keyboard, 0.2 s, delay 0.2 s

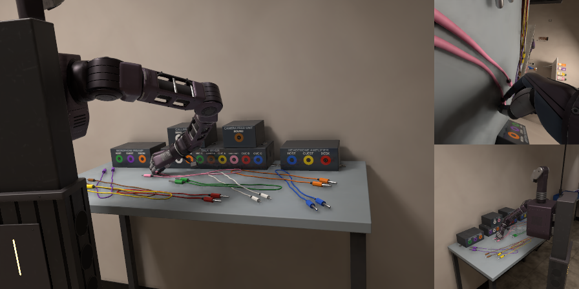R -265 353 1362, -45 62 64, -82 0 -57, 2, tips 13 30 104, 13 51 106, 5 36 62, -8 34 55, -18 33 50. Base. Camera 363, -2 19 98, 100 8 0

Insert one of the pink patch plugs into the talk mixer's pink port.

> r6 x2 thumb 0 -1 1 middle 0 0 -2 ring 0 0 -1 little 1 0 -1
